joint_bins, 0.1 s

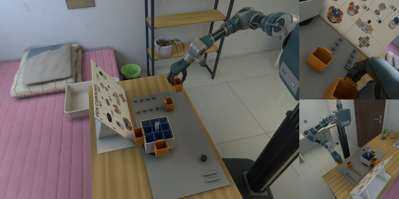R joints 17 74 -40 113 50 -41 25, 470 -290 122, 1 0 -100, 96 29 1, 41, tips 15 17 124, 23 73 125, 6 73 125, -10 40 61, -21 40 55. Torso joints 798. Base. Camera 593 612 884, 3 -71 -71, -100 -2 -2

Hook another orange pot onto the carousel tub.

146 114 123 119 151 117 87 72 128 128 128 128 128 128 128 128 128 128 128 128 128 128 128 128 128 128 128
